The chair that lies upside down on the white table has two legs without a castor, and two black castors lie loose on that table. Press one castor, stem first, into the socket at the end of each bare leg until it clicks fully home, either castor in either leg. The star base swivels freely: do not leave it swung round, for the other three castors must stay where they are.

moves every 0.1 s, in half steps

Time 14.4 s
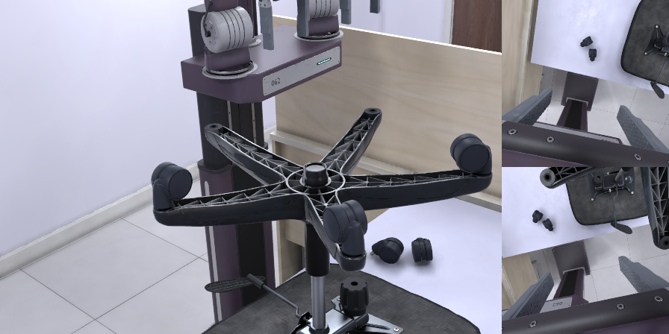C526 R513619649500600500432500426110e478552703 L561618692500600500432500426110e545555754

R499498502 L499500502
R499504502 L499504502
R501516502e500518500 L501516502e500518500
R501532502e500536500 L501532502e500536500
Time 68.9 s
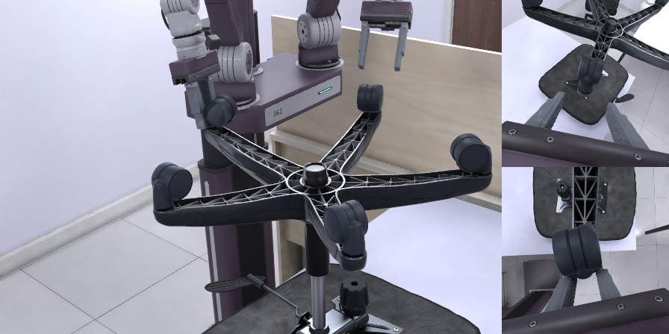C526 R468653614514598485446495416031e472578684 L564634640479577439405500532070e554585739

R494522498
R494512498501498502500
R495506496
R496500499499500502500
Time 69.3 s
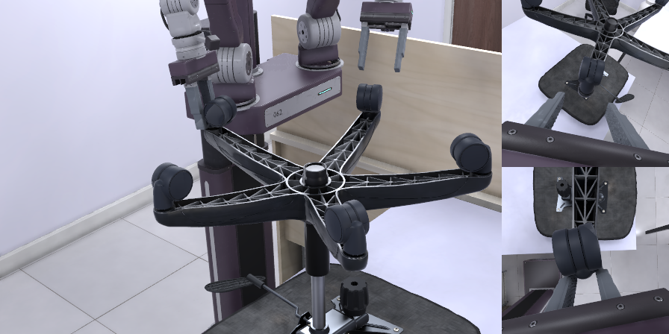C526 R467653614514598486447495415031e472578685 L564634639479577439405500532070e554586739

R499494502
R501492504498500499500
R503492505
hold
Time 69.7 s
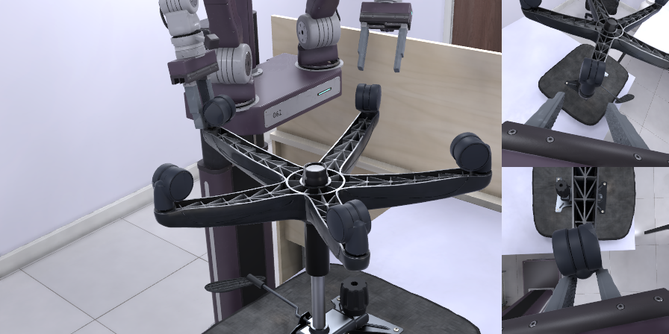C526 R467652613514598485447495415031e472578685 L564634639479577440405500532070e554586739

hold
hold
R499500502
R499502502500500500519
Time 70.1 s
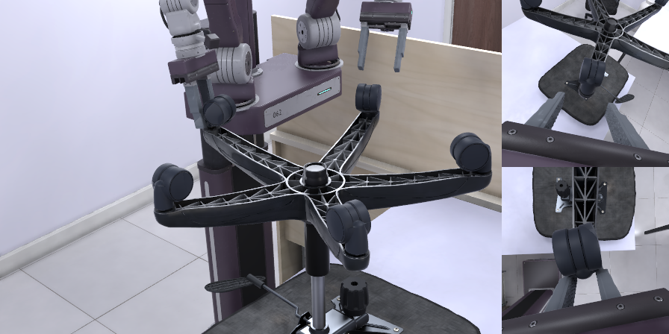C526 R467652613514598486447495415031e472578685 L564634639479577440405500532070e554585739

hold
hold
hold
hold
hold
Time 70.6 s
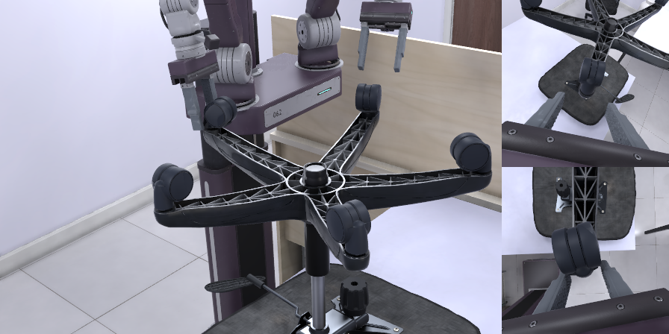C526 R467652613514598486447495415050e472578685 L564634639479577440405500532070e554585739

R499498502498500493500
R499494502494498486500
R499492504489498478500
R498490506487496473500
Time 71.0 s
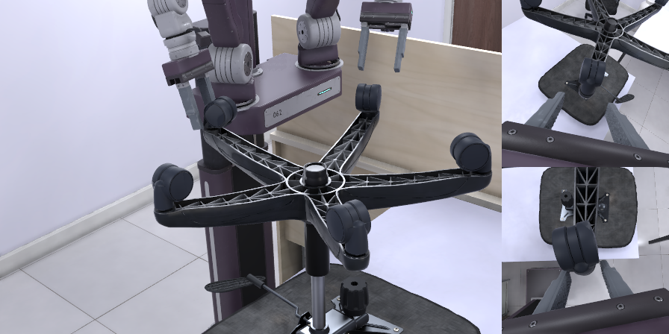C526 R467651613525595481448497415050e470577686 L564634639479577440405500532070e554585739

R501492504487496472500
R501494502487496472500
R502496501487496472500
R502496501487496473500
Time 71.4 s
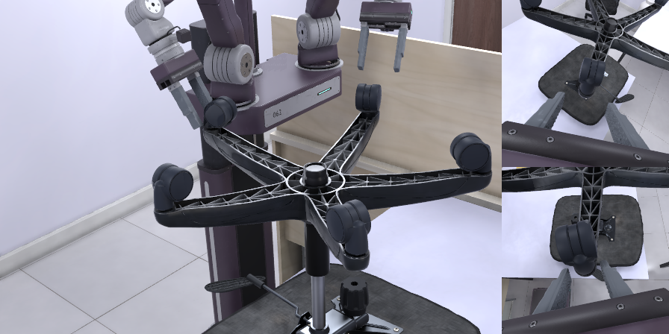C526 R467650613545585473450499413050e467578686 L564634639479577440405500532070e554585739

R504496501488498476500
R504496501491498481500
R504498501493498488500
R502498501496498493500
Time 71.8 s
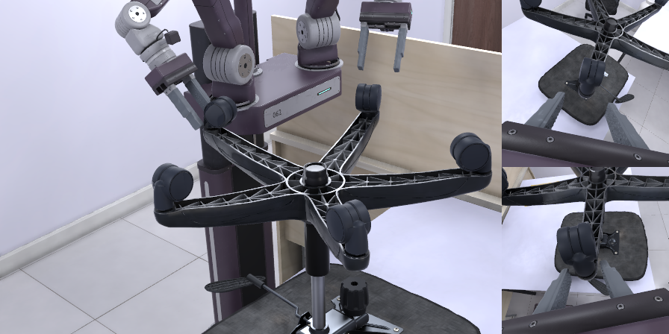C526 R468650613555577469451500413050e463579685 L564634639479577440405500532070e554585739

R501498502
hold
hold
R501498502500500500460
R501498502500500500460
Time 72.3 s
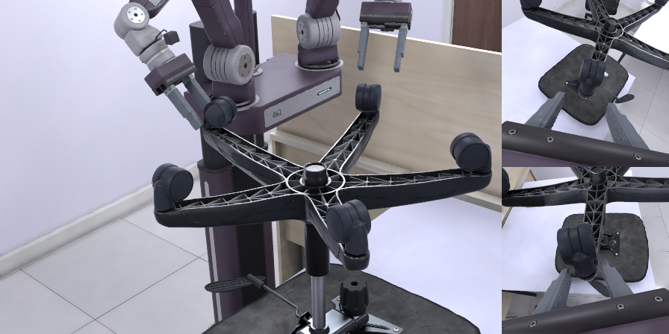C526 R468650613556577469452500413049e463579685 L564634639479577440405500532070e554585739

R501498502500500500460
R499498504500500500464
hold
hold
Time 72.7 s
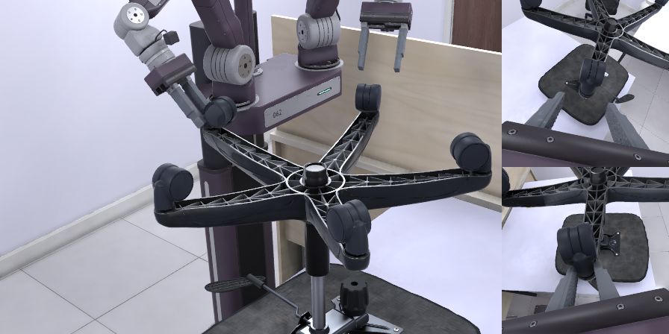C526 R468650613556577469452500413029e463579685 L564634639479577440405500532070e554585739

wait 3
R501506502
R501512502501500502500
R501518504503500505500
R501522502504500507500
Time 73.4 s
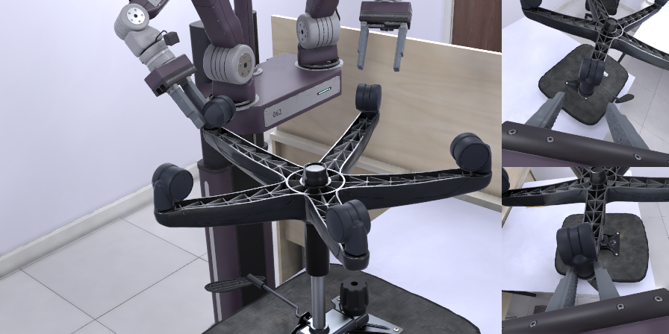C526 R468651613556577469451500413029e463579685 L564634640479577439405500532070e554585739

R502524501
R500528500505500505500
hold
R499522498
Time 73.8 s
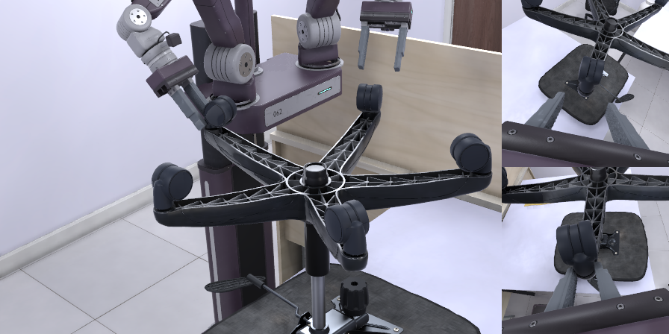C526 R468652613555577468451499413030e463579685 L564634640479577439405500532070e554585739

R499510498504500501500
R500500500
R500492500502500499500
R501486502499500496500
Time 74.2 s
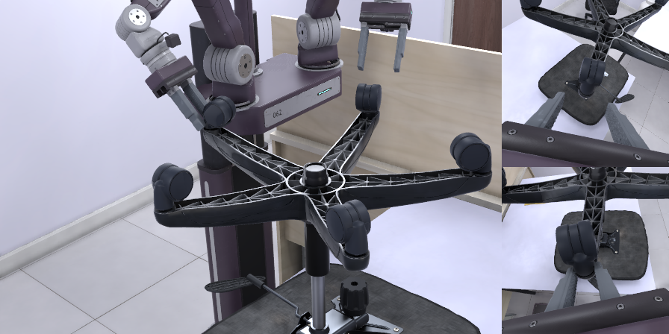C526 R467652613555578470451500413030e463579685 L564634639479577440405500532070e554586739

R501482502
R505478505
hold
hold
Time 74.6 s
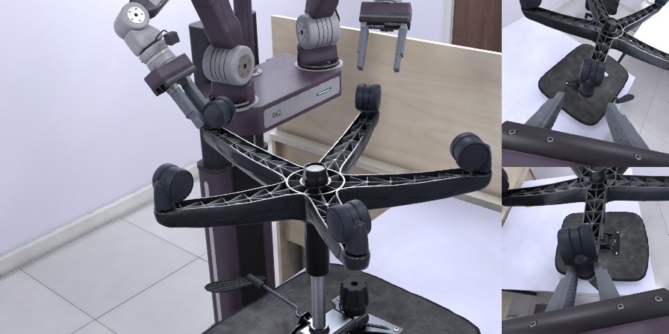C526 R468650613556577469451500413029e463579685 L564634639479577440405500532070e554585739

hold
R499492502
hold
hold
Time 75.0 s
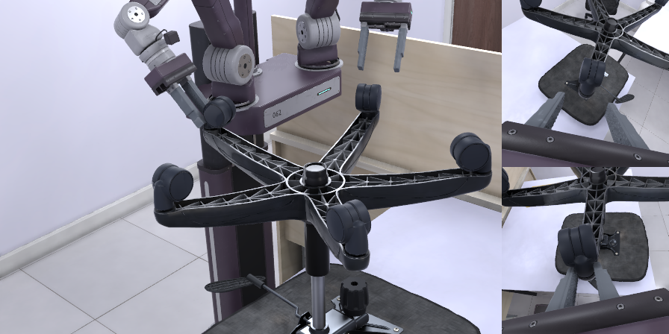C526 R468650613556577469451500413028e463579685 L564634639479577440405500532070e554585739

R501496504
R501498504498500499517
R501498504500500500500
hold
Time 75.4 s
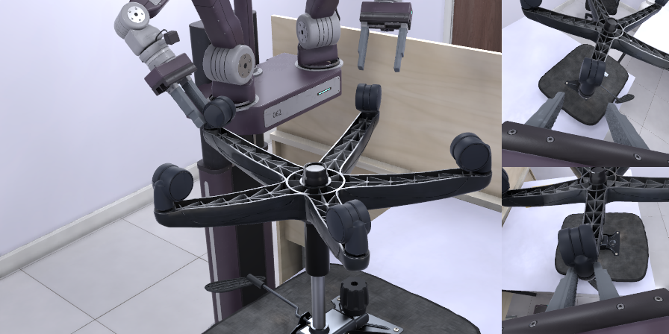C526 R468650613556577469451500413037e463579685 L564634639479577439405500532070e554585739

hold
R499502502
hold
R496492505500500500524
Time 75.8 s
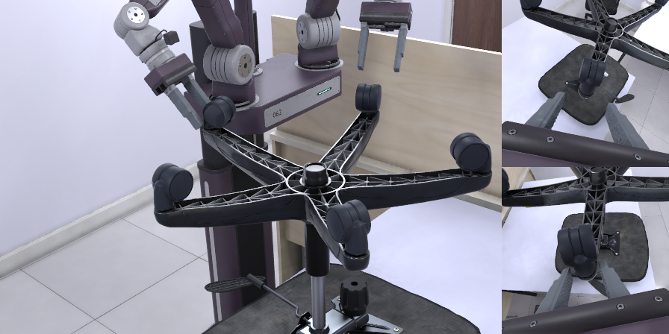C526 R467650613556577469451500413045e463579685 L564634639479577440405500532070e554585739

R489480511
R474460520
R457438527
R450432530
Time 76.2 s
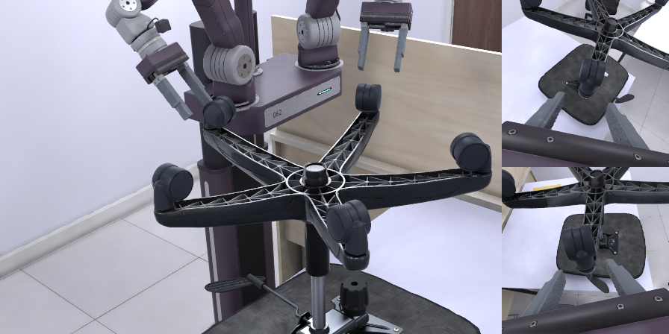C526 R462642616556577469451500413069e462578687 L564634639479577440405500532070e554585739

R460442526
R474464518
R491484510
hold
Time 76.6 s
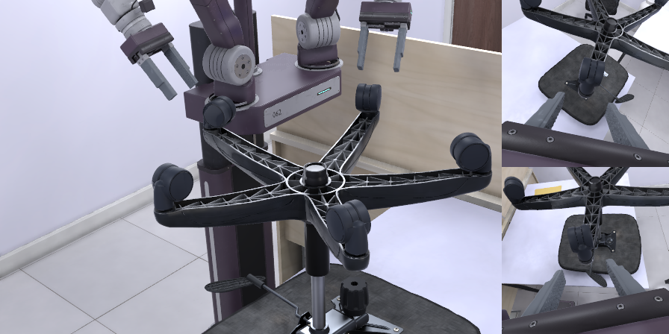C526 R456634620556577469451500413069e461578688 L564634639479577439405500532070e554585739

hold
hold
hold
R499498502
hold
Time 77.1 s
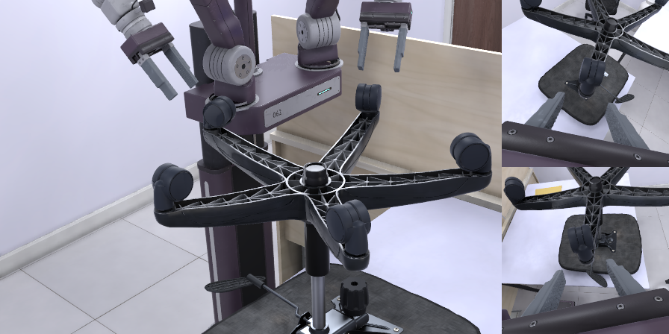C526 R456634619556577469451500413069e460578688 L564634639479577439405500532070e554585739

hold
hold
hold
hold
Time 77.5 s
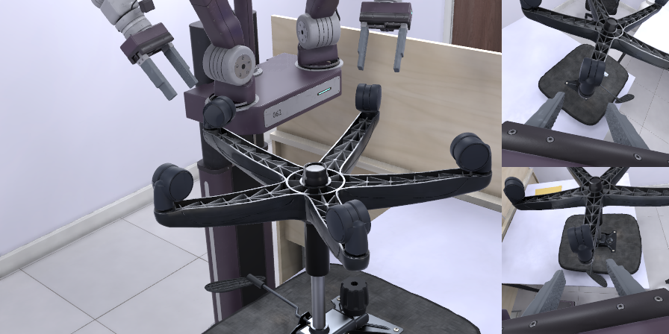C526 R456634619556577469451500413069e460579688 L564634639479577440405500532070e554585739

hold
hold
hold
hold
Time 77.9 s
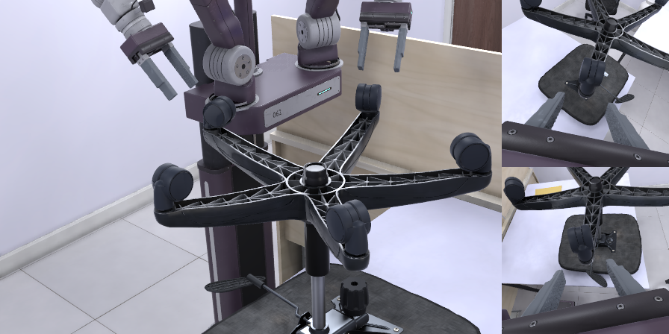C526 R456634619556577469451500413069e460579688 L564634639479577439405500532070e554585739

done
